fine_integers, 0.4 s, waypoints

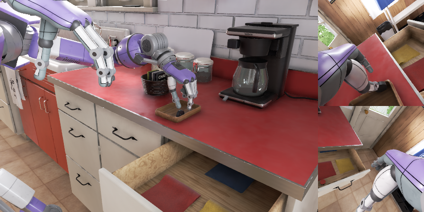R 401 -263 1155, 0 0 -100, 99 -15 0, 96, tips 15 -12 123, 21 106 124, 4 106 125, -13 107 122. L 620 63 967, 14 -13 -98, -71 68 -19, 15, tips 15 -26 124, 15 -68 126, 6 -44 74, -10 -40 66. Camera 534 -654 1260, 1 92 -38, 100 -1 0
40107,-26343,115475,-23850,-20413,-46,9600,1495,-1202,12307,2111,10564,12424,395,10632,12533,-1254,10667,12163,62004,6278,96720,-11926,28074,-2721,1504,1478,-2571,12443,1541,-6785,12584,622,-4366,7429,-1022,-4044,6630

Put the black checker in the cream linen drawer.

40091,-26326,115481,-23856,-20416,-41,9600,1492,-1200,12307,2112,10562,12425,393,10631,12533,-1256,10666,12164,60947,7241,94434,-11857,27911,-3319,1512,1486,-2522,12471,1530,-6766,12583,617,-4384,7440,-1025,-4045,6560
